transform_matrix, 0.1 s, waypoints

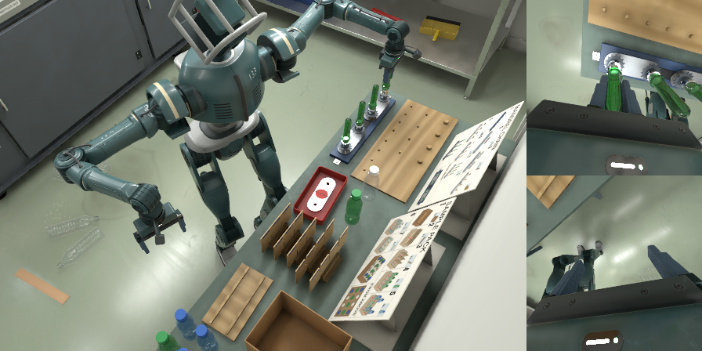R 356 -419 199, 0 0 -100, 0 -100 0, 110. L 204 608 150, -1 0 -100, 34 -94 0, 24. Base. Camera 1089 -482 1350, -52 29 -80, 56 83 -6
right matrix: 1.000 -0.001 0.000 0.356 -0.001 -1.000 0.001 -0.419 0.000 -0.001 -1.000 0.199; gripper: 0.110
left matrix: 0.940 0.340 -0.010 0.204 0.340 -0.940 -0.001 0.608 -0.010 -0.002 -1.000 0.150; gripper: 0.024
base: 0.000 0.000 0.000

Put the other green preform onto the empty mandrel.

right matrix: 1.000 -0.001 0.000 0.356 -0.001 -1.000 0.001 -0.420 0.000 -0.001 -1.000 0.198
left matrix: 0.939 0.343 -0.008 0.204 0.343 -0.939 -0.001 0.608 -0.008 -0.002 -1.000 0.136; gripper: 0.020
